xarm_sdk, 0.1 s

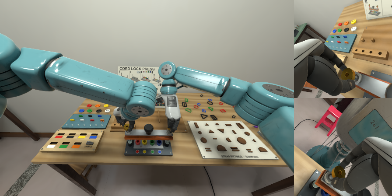R 467 -99 161, 0 0 -100, -100 2 0, 12, tips 15 28 124, 15 66 125, 6 45 63. L 467 86 159, 0 0 -100, -58 -82 0, 13, tips 16 -27 124, 16 -64 125, 7 -45 63. Base. Head 0 35. Camera 199 0 497, 81 0 -58, 0 -100 0
right.set_servo_cartesian([466.8, -99.5, 160.6, 179.8, -0.3, -91.2])
right.set_gripper_position(110)
right.move_thumb(14.8, 27.9, 123.7)
right.move_index(15.3, 65.9, 124.8)
right.move_middle(6.4, 44.7, 62.5)
left.set_servo_cartesian([467.0, 86.4, 159.2, 179.9, -0.1, -35.4])
left.set_gripper_position(111)
left.move_thumb(15.6, -26.8, 124.3)
left.move_index(15.5, -63.6, 125.3)
left.move_middle(6.6, -45.0, 62.6)
base.move(0.0, 0.0, 0.0)
head.move(-0.1, 35.5)

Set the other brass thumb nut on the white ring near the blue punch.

right.set_servo_cartesian([466.7, -99.9, 160.5, 180.1, -0.2, -88.7])
right.set_gripper_position(0)
right.move_thumb(17.1, 44.6, 118.7)
right.move_index(17.3, 50.4, 120.1)
right.move_middle(6.4, 44.7, 62.4)
left.set_servo_cartesian([467.1, 86.6, 160.1, 180.0, -0.6, -14.4])
left.set_gripper_position(0)
left.move_thumb(16.8, -45.5, 119.1)
left.move_index(17.9, -45.9, 119.4)
left.move_middle(6.6, -45.1, 62.7)
base.move(0.0, 0.1, 0.0)
head.move(-0.1, 35.7)
